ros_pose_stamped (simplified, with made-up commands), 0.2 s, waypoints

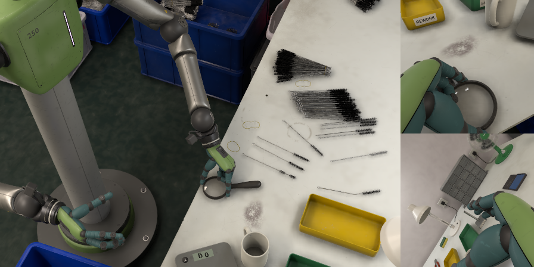R 538 -274 1035, 62 79 0, 78 -61 -8, 96, tips 15 -12 123, 21 106 124, 4 106 125, -13 107 122, -28 104 102. L 586 98 713, 6 -50 -86, -99 -10 -1, 54, tips 15 1 125, 16 -92 127, 6 -43 71, -10 -40 63, -21 -39 57. Camera 1124 -663 2227, -37 48 -80, 82 57 -4
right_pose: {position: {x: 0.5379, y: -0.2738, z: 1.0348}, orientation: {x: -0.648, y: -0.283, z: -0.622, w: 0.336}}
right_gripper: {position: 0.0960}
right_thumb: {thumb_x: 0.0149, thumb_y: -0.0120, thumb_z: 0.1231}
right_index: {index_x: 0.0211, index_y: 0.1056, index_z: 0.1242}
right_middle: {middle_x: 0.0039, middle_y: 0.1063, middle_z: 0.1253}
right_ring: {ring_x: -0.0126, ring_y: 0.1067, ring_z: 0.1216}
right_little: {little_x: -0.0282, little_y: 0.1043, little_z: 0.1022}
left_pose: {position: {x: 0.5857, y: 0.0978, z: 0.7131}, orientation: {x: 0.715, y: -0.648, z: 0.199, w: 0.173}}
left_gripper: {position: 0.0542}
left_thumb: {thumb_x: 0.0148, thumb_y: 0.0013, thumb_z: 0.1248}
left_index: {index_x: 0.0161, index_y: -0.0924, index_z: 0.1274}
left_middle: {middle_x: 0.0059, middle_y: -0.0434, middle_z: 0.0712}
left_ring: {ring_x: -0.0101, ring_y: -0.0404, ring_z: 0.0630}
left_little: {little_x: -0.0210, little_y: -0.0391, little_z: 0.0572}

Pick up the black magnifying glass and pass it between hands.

right_pose: {position: {x: 0.5383, y: -0.2739, z: 1.0346}, orientation: {x: -0.648, y: -0.283, z: -0.622, w: 0.336}}
left_pose: {position: {x: 0.5869, y: 0.0985, z: 0.7116}, orientation: {x: 0.716, y: -0.647, z: 0.197, w: 0.174}}
left_gripper: {position: 0.0392}
left_thumb: {thumb_x: 0.0169, thumb_y: -0.0306, thumb_z: 0.1238}
left_index: {index_x: 0.0162, index_y: -0.0695, index_z: 0.1282}
left_middle: {middle_x: 0.0059, middle_y: -0.0435, middle_z: 0.0689}
left_ring: {ring_x: -0.0101, ring_y: -0.0404, ring_z: 0.0607}
left_little: {little_x: -0.0201, little_y: -0.0391, little_z: 0.0551}
